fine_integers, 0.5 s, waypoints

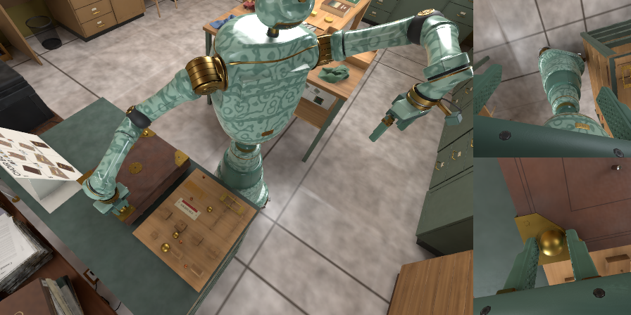R 184 -656 99, 0 0 -100, -50 87 0, 33. L 444 194 508, 0 0 -100, 0 -100 0, 110. Base. Camera 638 -447 1008, -46 29 -84, 41 91 8
18398,-65637,9866,-8056,30365,-7,3263,44439,19397,50754,31382,3,77,11000,0,0,0

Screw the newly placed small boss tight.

18451,-65671,9816,-19960,24276,-5,3263,44483,19414,50750,31411,15,5,11000,7,-13,-6
